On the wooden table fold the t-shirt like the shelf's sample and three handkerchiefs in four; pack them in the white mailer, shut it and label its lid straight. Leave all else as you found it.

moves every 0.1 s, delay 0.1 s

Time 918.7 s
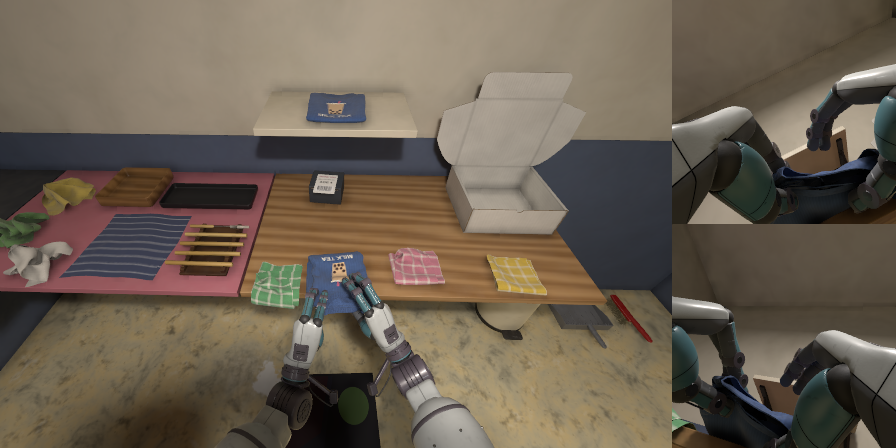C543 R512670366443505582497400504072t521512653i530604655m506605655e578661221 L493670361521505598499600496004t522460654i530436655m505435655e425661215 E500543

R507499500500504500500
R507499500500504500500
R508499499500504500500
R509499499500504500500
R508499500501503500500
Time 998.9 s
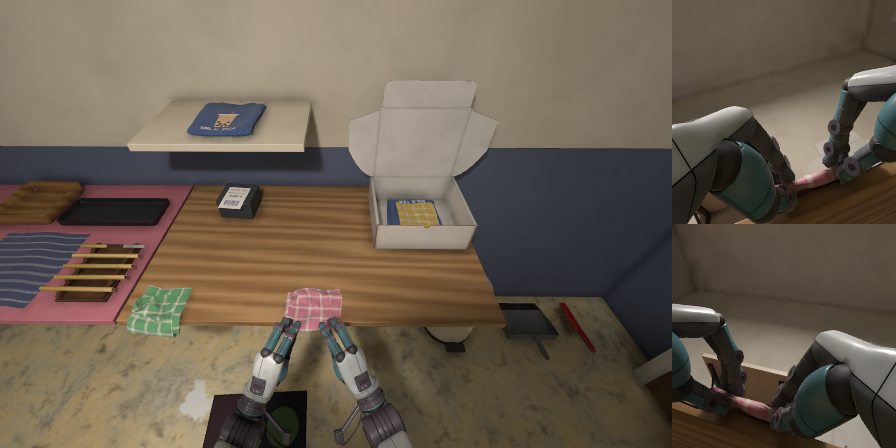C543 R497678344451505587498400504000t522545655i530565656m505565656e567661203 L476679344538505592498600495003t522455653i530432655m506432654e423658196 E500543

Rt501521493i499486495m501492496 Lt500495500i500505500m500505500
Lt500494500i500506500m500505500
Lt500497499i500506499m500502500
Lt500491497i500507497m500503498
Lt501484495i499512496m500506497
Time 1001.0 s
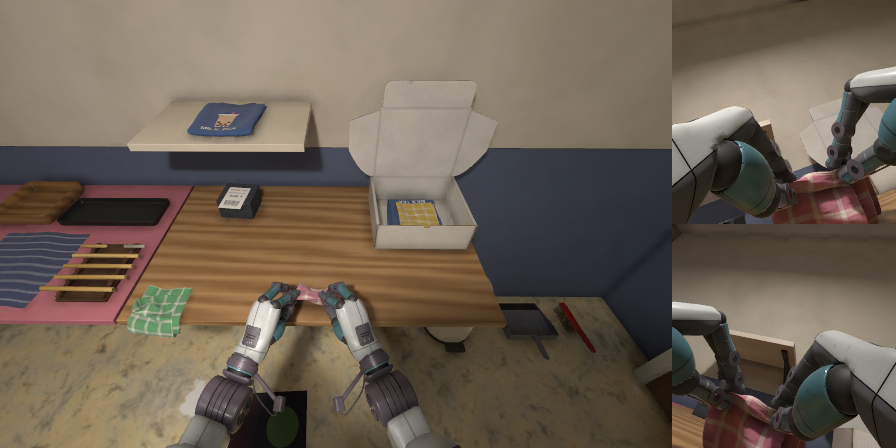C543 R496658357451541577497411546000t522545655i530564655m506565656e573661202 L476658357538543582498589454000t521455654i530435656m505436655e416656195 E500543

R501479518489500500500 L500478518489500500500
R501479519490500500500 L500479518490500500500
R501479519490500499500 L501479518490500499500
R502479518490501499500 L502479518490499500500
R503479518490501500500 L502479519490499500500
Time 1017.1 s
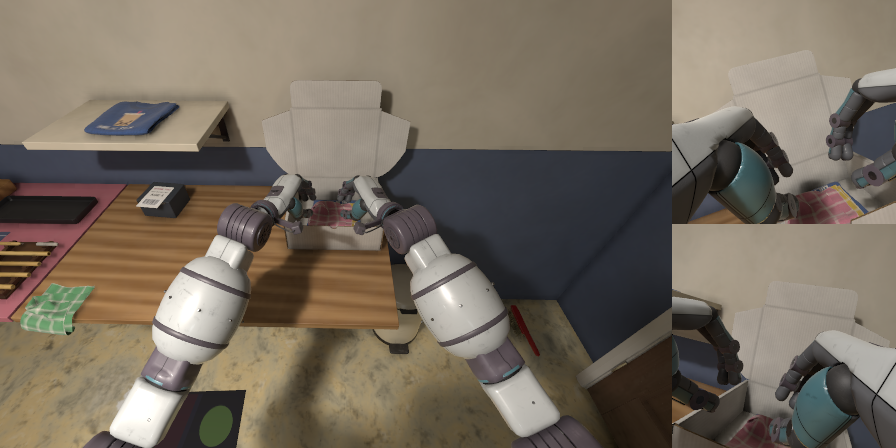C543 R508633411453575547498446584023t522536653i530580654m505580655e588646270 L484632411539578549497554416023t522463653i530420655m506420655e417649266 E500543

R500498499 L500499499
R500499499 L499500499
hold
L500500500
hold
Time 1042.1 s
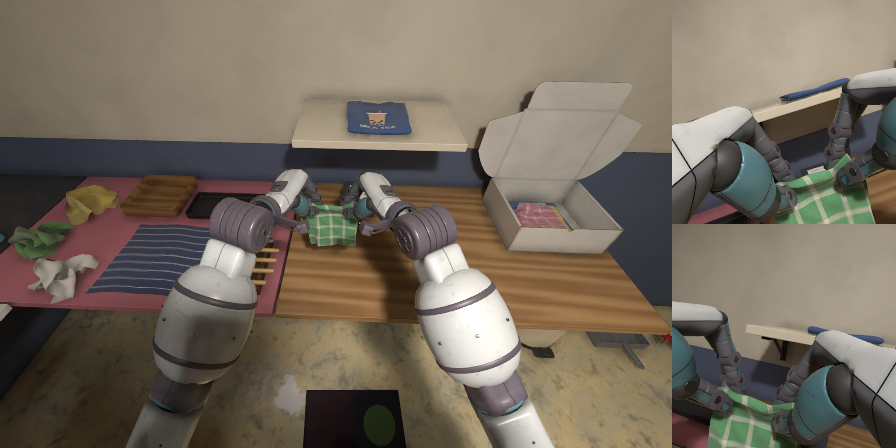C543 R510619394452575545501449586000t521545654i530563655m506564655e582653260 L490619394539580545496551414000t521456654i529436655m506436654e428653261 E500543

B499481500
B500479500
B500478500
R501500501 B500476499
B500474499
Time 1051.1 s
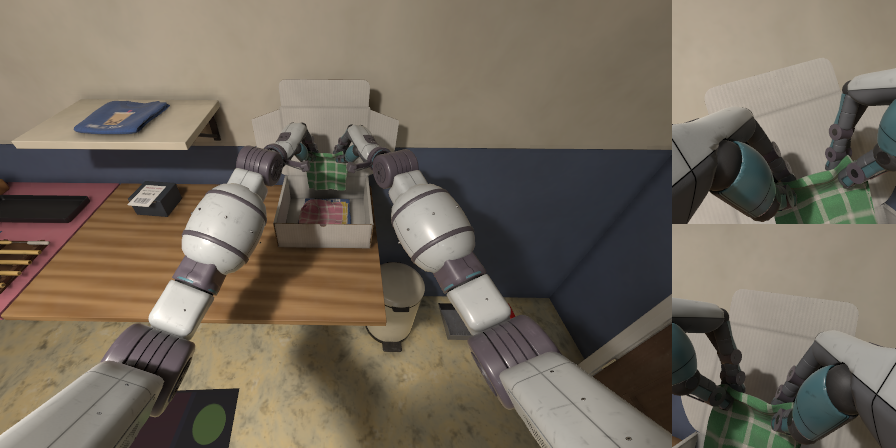C543 R505618456452569554498437578000t521545654i530563655m506563654e575625304 L485618456537573558498563422000t521456654i529436655m506436654e425627301 E500543

R502512519 L501513519502500500500e505492510
R501512519502500500500 L500512519502500500500e505491510
R500513519503500500500 L500513519502500500500e505491510
R501514517 L500513517503500500500e504491509
R501517513 L500517513e503493507
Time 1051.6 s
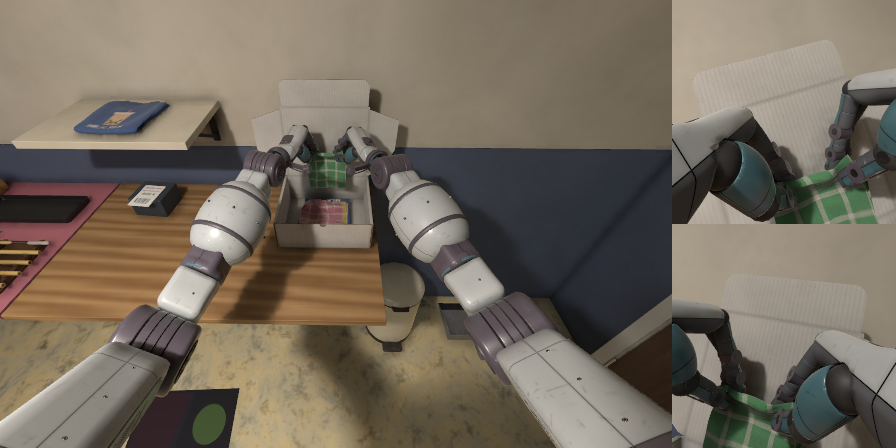C543 R505625466452567557498434575000t521545654i530563655m506563654e574618310 L485624466537571560498566425000t521456654i529436655m506436654e427622307 E500543

R501519508501500499500 L499519507e503497503
R501518503 L500519502e502500500
R501518495498500500500 L500519495497500500500e500505495
R501517488495500500500 L499516489495500500500e499509492
R500514484493500500500 L499513484494500500500e497511489
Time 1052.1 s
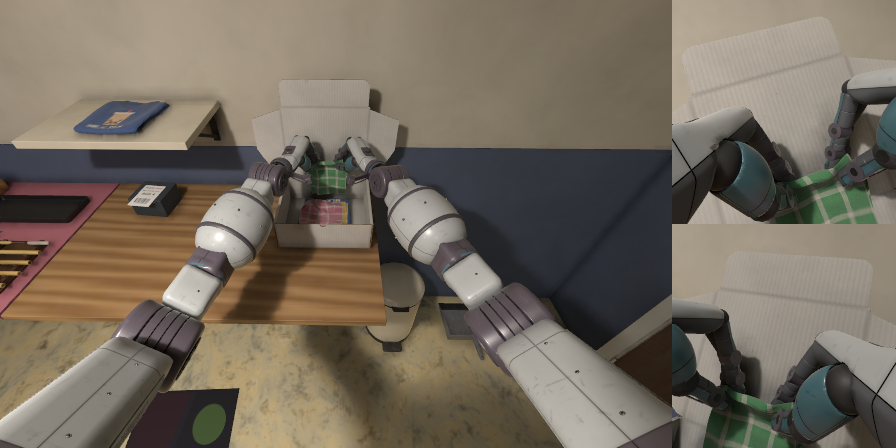C543 R505635466452568555497436577000t521545654i530563655m506563654e574618310 L485634466537572558498563423000t521456654i529436655m506436654e428623306 E500543

R500512483493500500500 L499512482494500500500e496510488
R500512482493500500500 L499513482493500500500e496510489
R501513482493500500500 L500513482492500500500e496510490
R501514482493500500500 L500514483492500500500e496509490
R500514483493500500500 L500513484493500500500e496508491
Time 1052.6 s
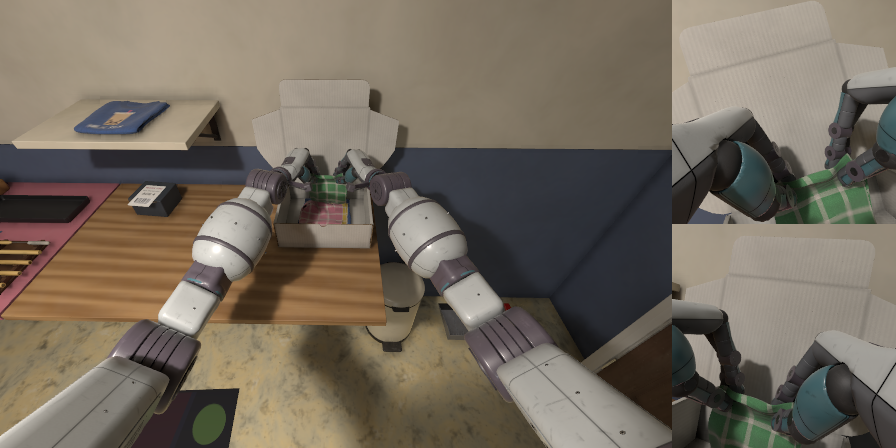C543 R505642456452575546498446584000t521545654i530563655m506563654e574626304 L485642456537579549498553415000t521456654i529436655m506436654e426628300 E500543

R500513484493500499500 L500513484493500500500e496506491
R500516484493500499500 L500516483493500500500e496506491
R500516484494500500500 L500515484494500500500
R500516484494500500500 L500516484494500500500
R501517484493500500500 L500516484493500500500
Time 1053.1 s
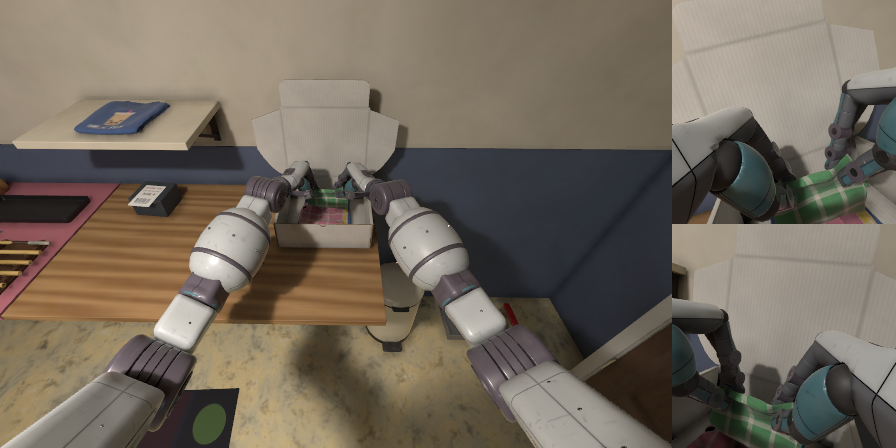C543 R505649449452579538498455590000t521545654i530563655m506563654e575629300 L485649449537583541498545411000t521456654i529436655m506436654e425631297 E500543

R500513485494500500500 L500514485493500500500
R500514484494500500500 L500514484494500500500
R500516483494500500500 L499516484494500500500
R500512487495500500500 L499512487495500500500
R500509491496500500500 L500507491496500500500
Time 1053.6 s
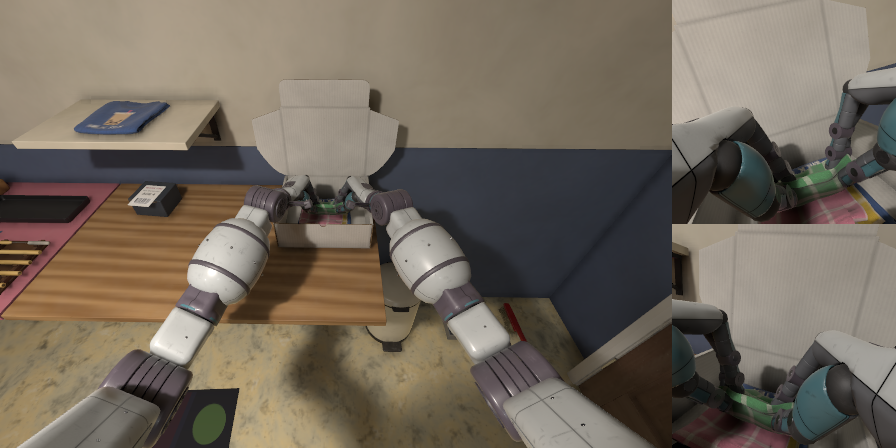C543 R505657439452583529498466594000t521545654i530563655m506563654e576634294 L485657440537588531499534406000t521456654i529436655m506436654e423635292 E500543

R500505495 L500505495
hold
hold
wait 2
R500499499 L500500499
R500498498 L500499497
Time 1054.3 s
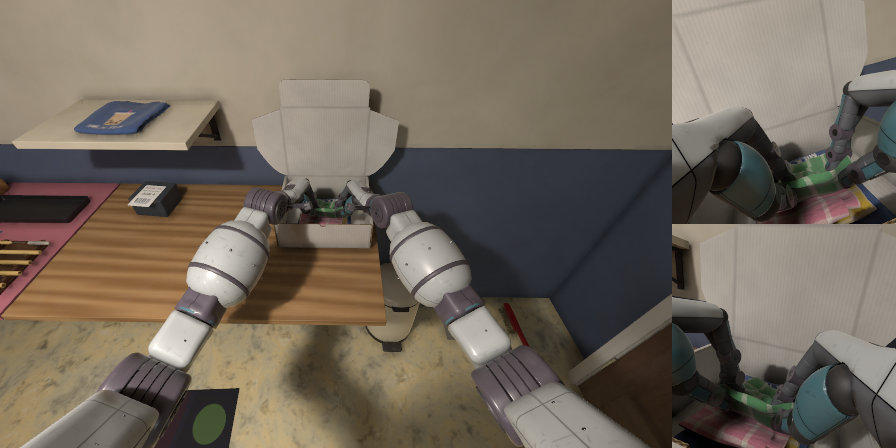C543 R505659438452583527498468595000t521545654i530563655m506563654e576635293 L485659438537588529499532405000t521456654i529436655m506436654e423636291 E500543

R500498496499499499500 L499498495499501500500
R501497494 L500497494
R501496493499500500500 L500496494499500500500
R501498493499500500500 L500498493499500500500
R500498495499500500500 L500498495
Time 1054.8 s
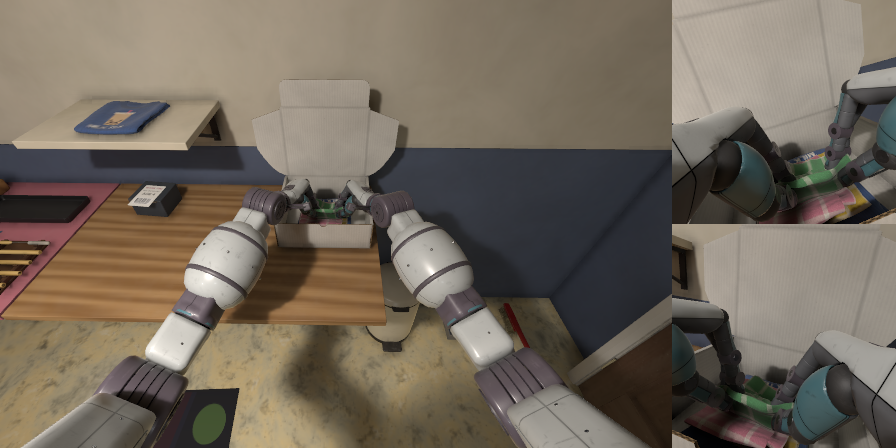C543 R505657435452584526498469595000t521545654i530563655m506563654e578636292 L485658435537589528498531405000t521456654i529436655m506436654e422637289 E500543

R500498497 L500498497499500500500
R500499498499500500500
L500500499
hold
hold
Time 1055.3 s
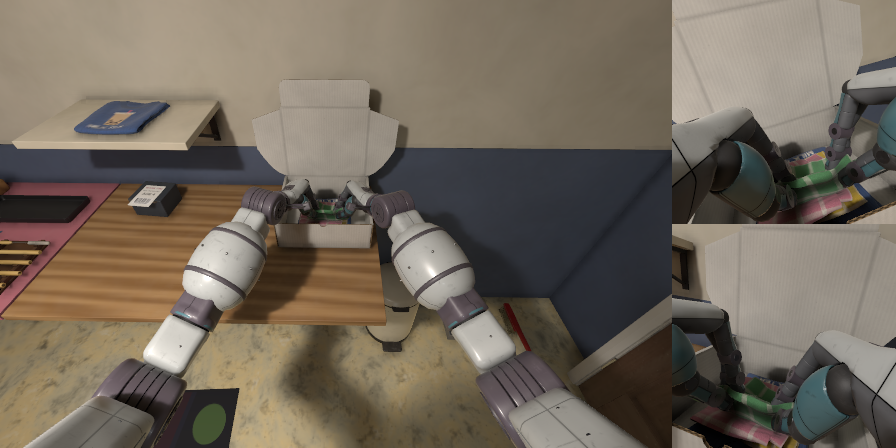C543 R505657434452584525498470595000t521545654i530563655m506563654e578636291 L485657434537589527498530405000t521456654i529436655m506436654e422637289 E500543

L499499500t501482494i500512495
Rt501512496i499495498m500500499 Lt501488496i500506497m500500499
Rt501502498i500509501m500508500 L500499500t500499498i500495499m500492500
R501499499t500494499i500510499m500514500 L500499499t500506499i500487500m500487500
Rt500492500i500516500m500513500 L500498499t500509500i500484500m500488500
Rt500491501i500512499 L500498499i500489500
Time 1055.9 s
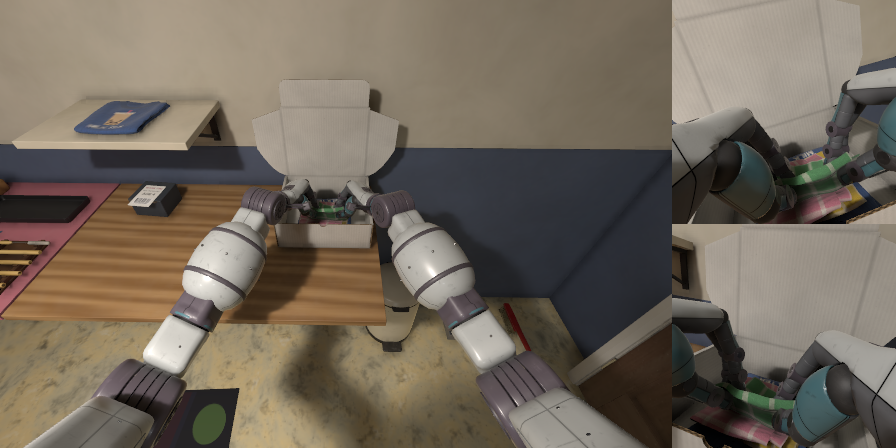C543 R505657434452584525497470595008t521544653i530570655m506573654e578636291 L485657434537589527498530405009t522457652i530428655m506426654e421637289 E500543

R499499500t500496500i500506500 Lt500504501i500496500
Lt500501500m500500501
R500498499 L500499499i500501500
R500497497i500499500 L500497497t500499500m500501500
R500493494 L500492494
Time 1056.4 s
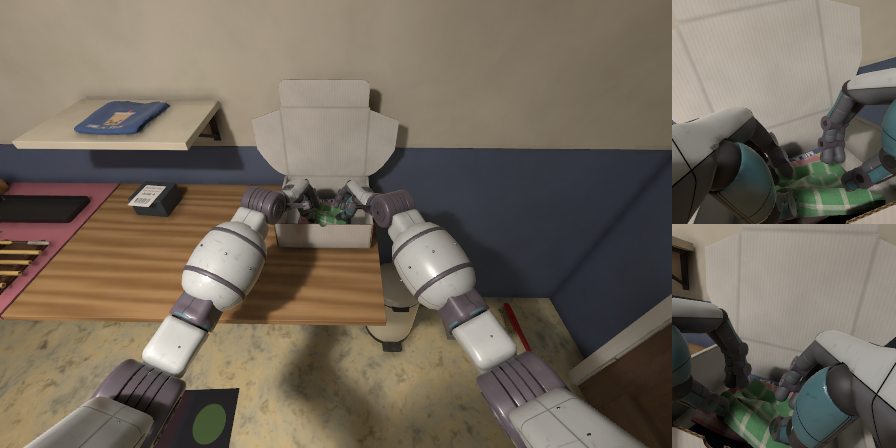C543 R505656433452584525497470595021t521538653i530579654m506579654e578636291 L485656433537589527498530405021t522463653i530421655m506422655e421637288 E500543

R500488492 L500488492
R500486492 L499486492
R500485492 L499486493499500500500
R500486493498499500500 L500485494498500500500
R500485494 L500484495498500500500
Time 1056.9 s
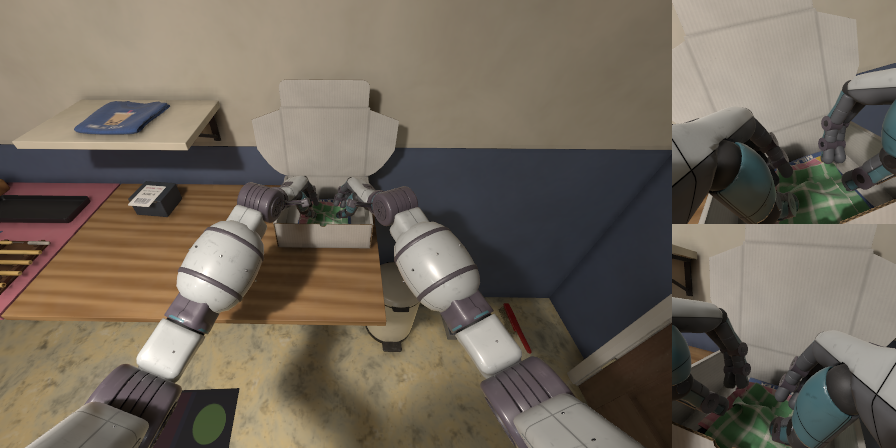C543 R505650429453584525497470595020t521538653i530578654m506579654e580637290 L485650430537589526498529404020t522462653i530421655m506422654e419637287 E500543

R500485497497500500500 L500484496497500500500
R501484499497500500500 L499485498497501499500
R501483502496500500500 L499484501496501499500
R501484503496500500500 L498485504495500499500
R501485504495500500500 L499484505495500499500
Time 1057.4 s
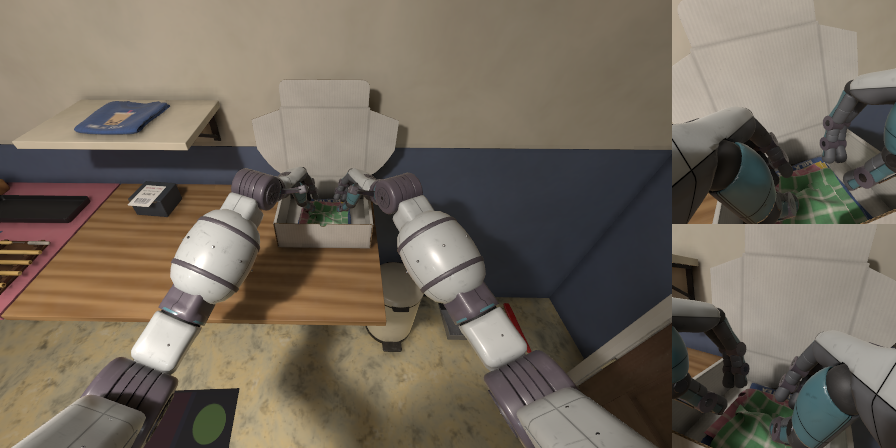C543 R506642428452586520497476597020t521538653i530578654m506579654e581634293 L485641428538590521498524403020t522462653i530421655m506422654e419634291 E500543

R502485505495500500500 L499484505496501499500
R501487504496500500500 L499487504497501500500
R501490503 L499491503497500500500
R500495501499500500500 L500496501
hold
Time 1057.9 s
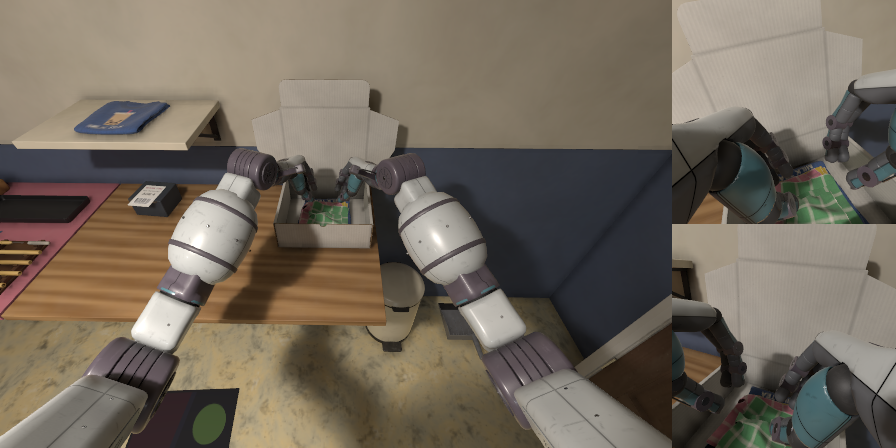C543 R506635430452587515497482598020t521538653i530578654m506579654e581630298 L484635430539591515498517402020t522462653i530421655m506422654e419630296 E500543

R500500500
hold
R501499500t500497500i500503500m500502500 Lt500498500i500502500m500502500
R505497500501500499500t500494500i500506500m500506500 L501502501499500501500t500495500i500505500m500505500
R510495501502501498500t500491500i500509500m500509500 L502505502498500502500i500505500
R517492502504501497500t500489500i500511500m500511500 L504509503497499503500t500495500i500505500m500505500
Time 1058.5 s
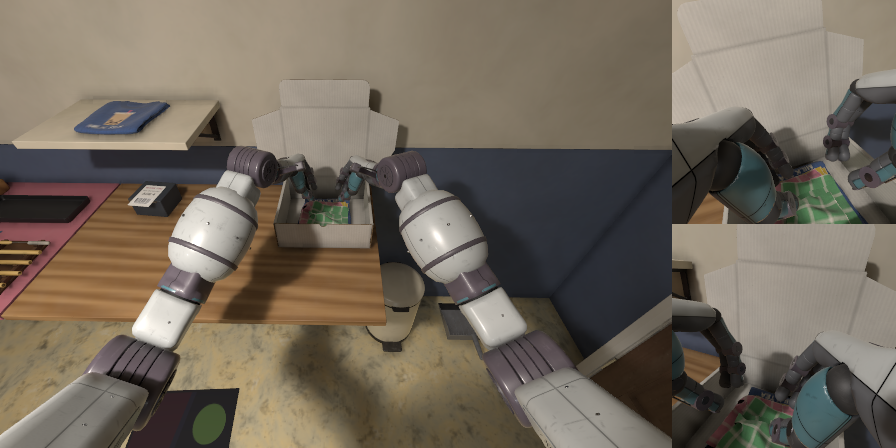C543 R507634430453587515497481598025t521535653i530581654m506581654e581630298 L484635430538591515498517401017t522460653i530423655m506424654e419630297 E500543

R522490502505501496500t500488500i500511500m500511500 L505512503496499504500t500495500i500506500m500505500
R525488502506501496500t500488500i500512500m500511500 L505513503495499504500t500495500i500505500m500505500
R525488501506502496500t500488500i500511500m500511500e519498495 L505511504495499504500t500495500i500506500m500505500
R525488501506502496500t500488500i500511500m500511500 L506513504495499505500t499495500i500506500m500505500
R524488502506501496500t500488500i500511500m500511500 L507513503496500505500t499495500m500504500
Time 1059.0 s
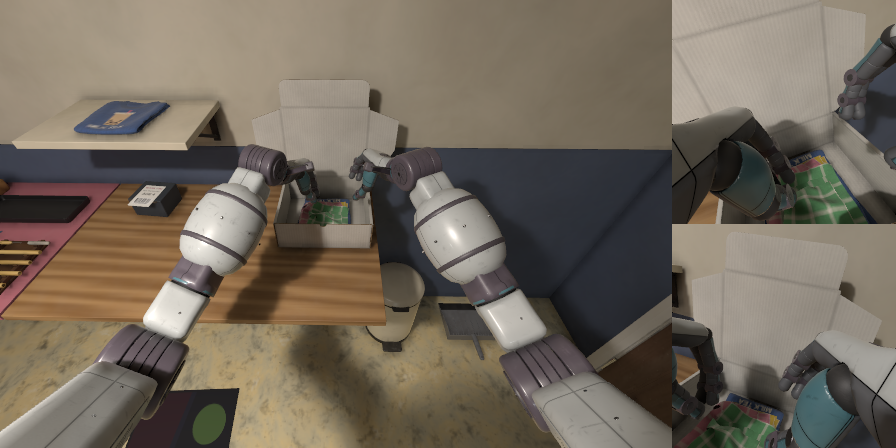C543 R518629431459588524498473596059t521519653i530598654m506598655e588629296 L486641432532594508498509400001t522453653i530431655m506432655e422627300 E500543

R524487503506501496500t500489500i500511500m500511500 L505513503496500505500t500496499i500504499m500502500
R523487504506502496500t500489500i500512500m500512500 L505513503496499505500t501492498i500506498m500503499
R522486504506502496500t500490500i500510500m500510500 L506514502496499505500t501494498i500504498e506493508
R520485505506502496500m500507500 L506515502496500505500t500497499i500503499m500501500
R520484507506502496500 L504515501497500505500
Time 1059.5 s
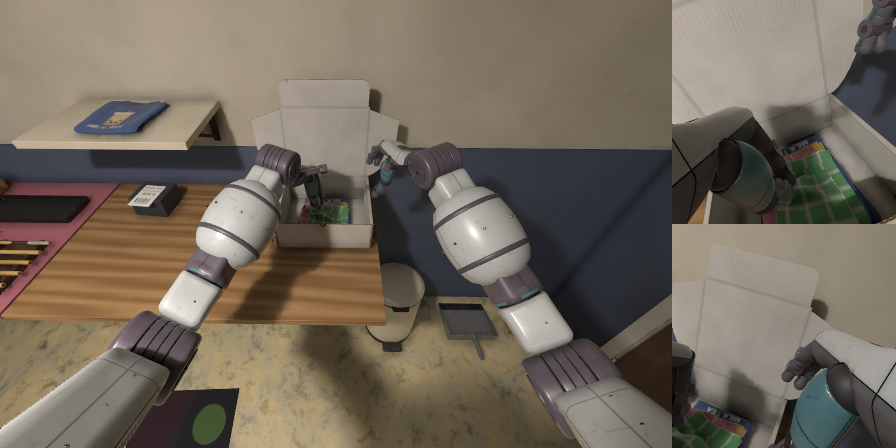C543 R532621433467587536499461592096t521500653i530616655m506616655e597627293 L489649433523597501499501400000t521449653i530435655m506437654e427624305 E500543

R520484508505502496500 L505516500497500505500
R520484507506501497500 L505516500497500505500
R519483507506501497500 L505514501497500505500
R516488506505502497500 L504512500498500504500
R512490505 L504509500498500503500
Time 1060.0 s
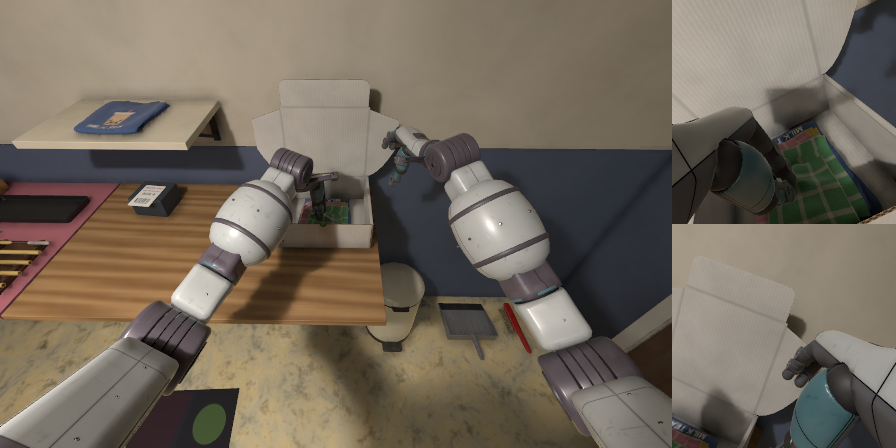C543 R542613438474585546498452588100t521498653i530618655m506618655e601625293 L491657433514599495499495400000t521449653i530435655m506436654e432622308 E500543

R505495502502501499500
hold
R499501500
hold
R500500500
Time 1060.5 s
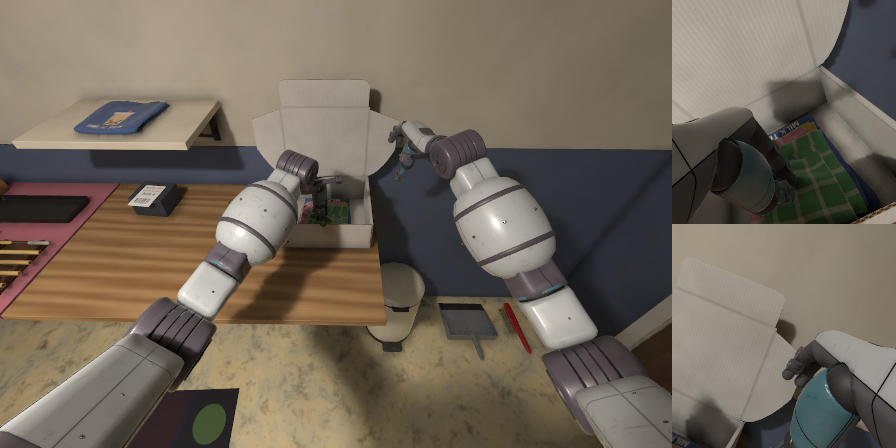C543 R545611439476584548499450587100t521498653i530618655m506618655e602624293 L492659433512599494499494400000t521449653i530435655m506436654e433622308 E500543

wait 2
L500502500
L500503500
L500505500
L500506500
L500508500
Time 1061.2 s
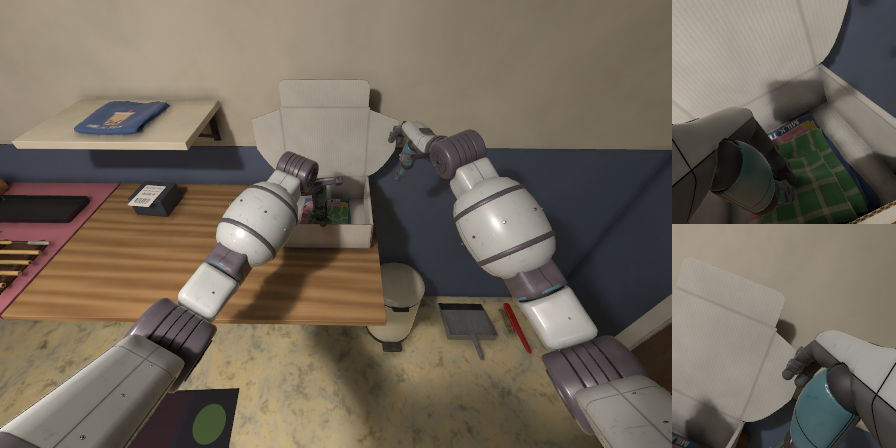C543 R545611439476584548499450587100t521498653i530618655m506618655e602624293 L492661433512599494499494400000t521449653i530435655m506436654e433622308 E500543

L500507500501499501500
L500507500
L501506499500500500500
L500506500t501494498i499506498m500502499
L500504500t501488496i499509497m500503498
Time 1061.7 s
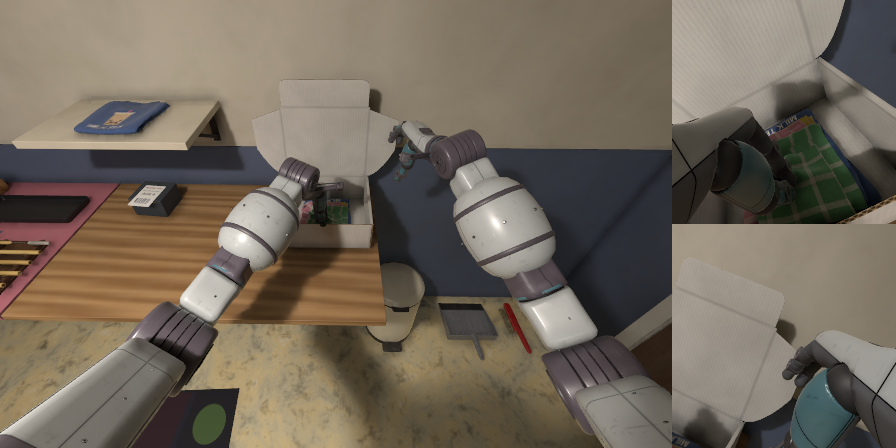C543 R545611439476584548499450587100t521498653i530618655m506618655e602625293 L492664433512599494500494400000t521449653i530435655m506436654e433623307 E500543

Lt502485495i499511496m500504498
hold
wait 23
L500501501
L500501502
L500501504
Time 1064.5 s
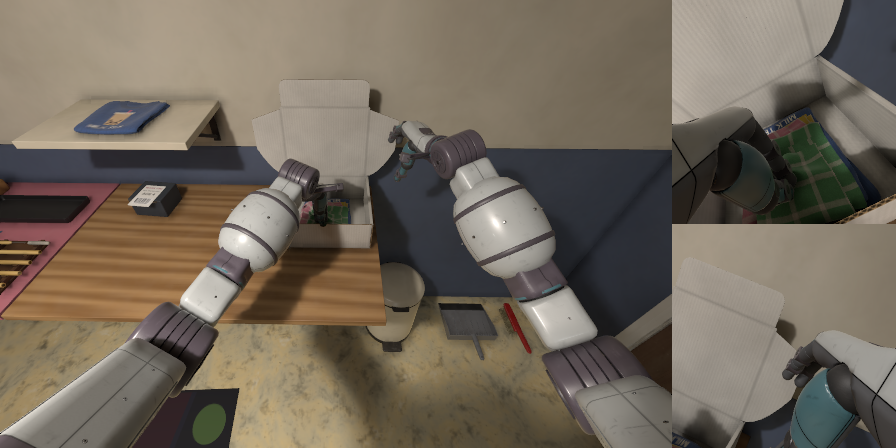C543 R545611439476584548499450587100t521498653i530618655m506618655e602625293 L492665433512599494500494400000t521448653i530436655m505438654e434623307 E500543

L501501505
L501501505
L500500505
L500500505
L500500505
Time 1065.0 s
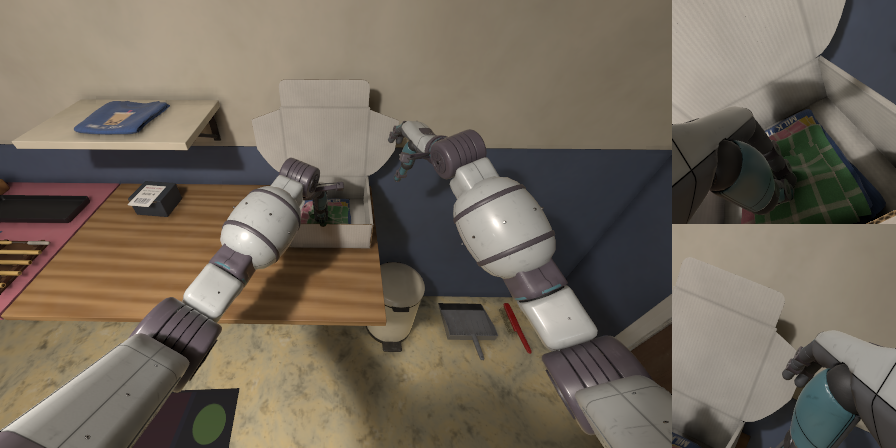C543 R545611439476584548499450587100t521498653i530618655m506618655e602624293 L492665435512599494499494400000t521448653i530436655m505438654e435621309 E500543

L500501504
L500500505
L500500505
L500499505
L500500504
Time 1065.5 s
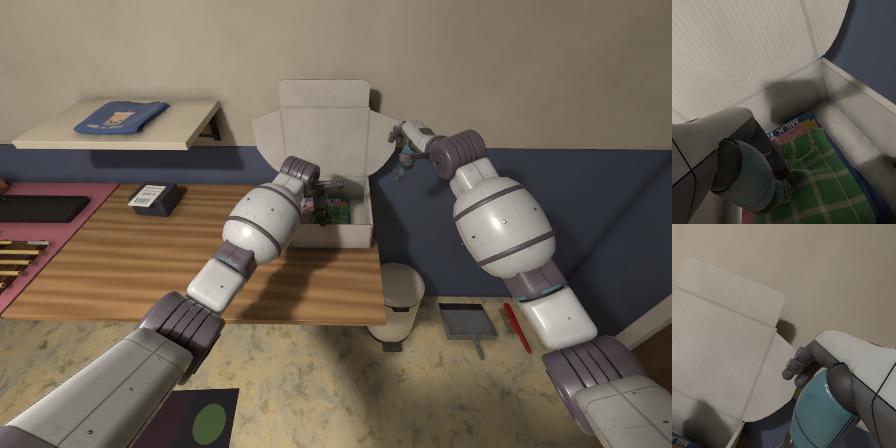C543 R545611439476584548499450587100t521498653i530618655m506618655e602625293 L492665438512599494500494400000t521448653i530436655m505438654e437620311 E500543

L500500503
hold
hold
L500500500
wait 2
L500500501
L500500502
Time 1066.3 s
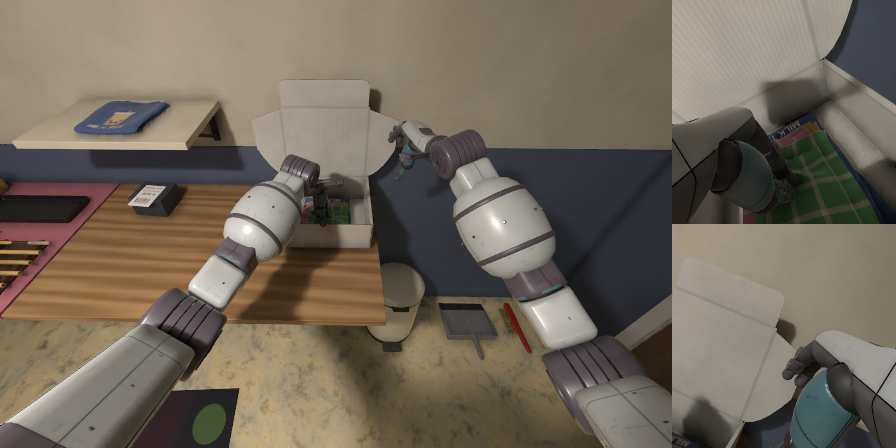C543 R545611439476584548499450587100t521498653i530618655m506618655e602625293 L492665439512599494500494400000t521448653i530436655m505438654e437619311 E500543

L500500504
L500500505
L500500505
L500500505
L500500505
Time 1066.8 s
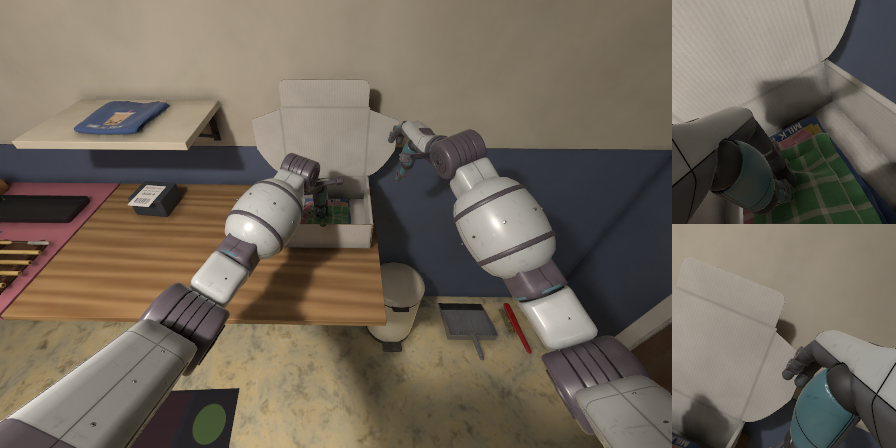C543 R545611439476584548499450587100t521498653i530618655m506618655e602625293 L492665441512599494500494400000t521448653i530436655m505438654e438617313 E500543

L500500506501500500500
L500500504
L500501503
hold
hold
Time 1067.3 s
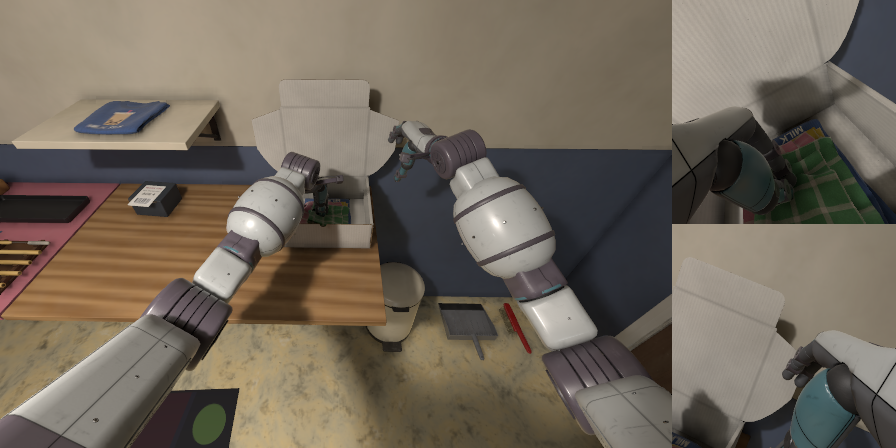C543 R545611439476584548499450587100t521498653i530618655m506618655e602625293 L492665443512599495499495400000t521448653i530436655m505438654e440616314 E500543

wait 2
L499496500
L499491500
L499485500501500500500
L499481500502500499500
L497480500503500498500
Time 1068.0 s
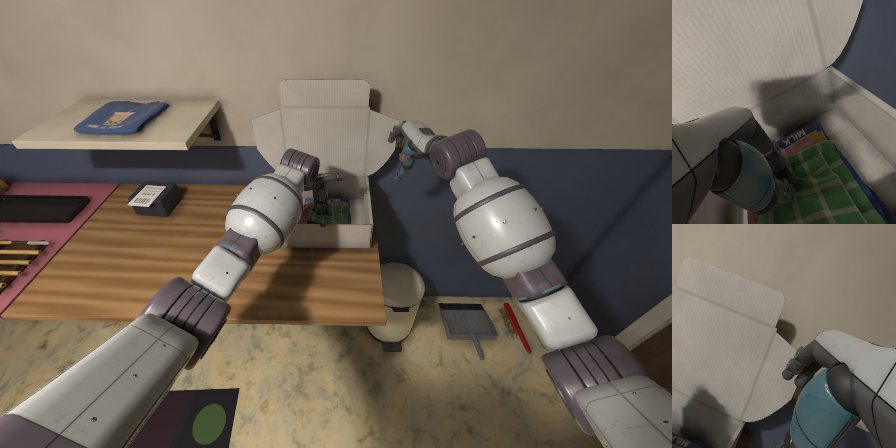C543 R545611439476584548499450587100t521498653i530618655m506618655e602624293 L491662443512599495500495400000t521448653i530436655m505438654e439616314 E500543

L495480499505501498500
L493481499506501497500
L492481500506500497500t501494498i500505498m501500500
L492480500506500497500
L493482499506500497500t501495499i500504498e485505493
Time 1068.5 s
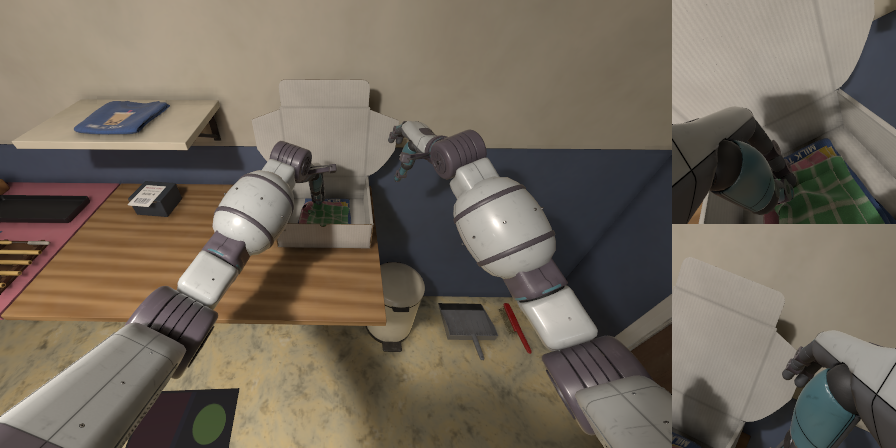C543 R545611439475584548499450587100t521498653i530618655m506618655e602624293 L489650444516599505499505400000t521448653i530435655m506438654e432619310 E500543

L493486499505500497500t501499499i500502499m500499500
L495489500504500498500
Li500502499
Lt500497499
hold
